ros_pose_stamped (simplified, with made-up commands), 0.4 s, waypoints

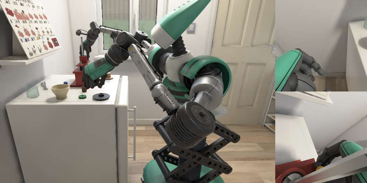R 546 -478 997, 2 0 -100, 51 -86 1, 19, tips 11 30 124, 24 61 125, 8 67 125, -10 42 56, -22 42 51. L 520 98 990, 7 -42 -91, -99 -13 -1, 18, tips 15 -23 124, 15 -70 126, 7 -43 74, -10 -40 66, -22 -39 60. Base. Camera 539 794 1219, -25 -90 -35, -96 27 2
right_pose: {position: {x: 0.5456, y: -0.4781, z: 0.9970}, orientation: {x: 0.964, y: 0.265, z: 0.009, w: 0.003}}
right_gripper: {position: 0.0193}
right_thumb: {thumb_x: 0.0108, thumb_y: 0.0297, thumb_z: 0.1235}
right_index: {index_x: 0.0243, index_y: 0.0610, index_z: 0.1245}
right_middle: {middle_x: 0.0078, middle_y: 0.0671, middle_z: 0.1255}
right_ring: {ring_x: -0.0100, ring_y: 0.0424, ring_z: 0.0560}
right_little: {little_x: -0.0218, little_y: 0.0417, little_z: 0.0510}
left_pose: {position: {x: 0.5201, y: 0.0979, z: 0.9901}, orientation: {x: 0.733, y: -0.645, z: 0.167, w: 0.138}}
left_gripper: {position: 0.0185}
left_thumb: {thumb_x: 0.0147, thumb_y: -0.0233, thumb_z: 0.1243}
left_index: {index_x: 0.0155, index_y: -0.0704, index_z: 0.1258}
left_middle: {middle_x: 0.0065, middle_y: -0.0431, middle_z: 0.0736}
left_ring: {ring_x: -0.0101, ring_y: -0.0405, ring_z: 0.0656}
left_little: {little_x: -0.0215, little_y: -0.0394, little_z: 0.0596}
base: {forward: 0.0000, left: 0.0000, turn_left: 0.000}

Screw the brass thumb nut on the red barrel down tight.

right_pose: {position: {x: 0.5427, y: -0.4789, z: 0.9964}, orientation: {x: 0.971, y: 0.238, z: 0.005, w: -0.003}}
right_gripper: {position: 0.0043}
right_thumb: {thumb_x: 0.0227, thumb_y: 0.0507, thumb_z: 0.1165}
right_index: {index_x: 0.0219, index_y: 0.0534, index_z: 0.1218}
right_middle: {middle_x: 0.0050, middle_y: 0.0512, middle_z: 0.1185}
right_ring: {ring_x: -0.0103, ring_y: 0.0437, ring_z: 0.0554}
right_little: {little_x: -0.0214, little_y: 0.0414, little_z: 0.0514}
left_pose: {position: {x: 0.5190, y: 0.0978, z: 0.9907}, orientation: {x: 0.733, y: -0.645, z: 0.167, w: 0.138}}
left_gripper: {position: 0.0188}
left_thumb: {thumb_x: 0.0146, thumb_y: -0.0234, thumb_z: 0.1243}
left_index: {index_x: 0.0154, index_y: -0.0694, index_z: 0.1258}
left_middle: {middle_x: 0.0062, middle_y: -0.0431, middle_z: 0.0736}
left_ring: {ring_x: -0.0102, ring_y: -0.0405, ring_z: 0.0655}
left_little: {little_x: -0.0211, little_y: -0.0394, little_z: 0.0591}
base: {forward: -0.0001, left: 0.0001, turn_left: 0.000}
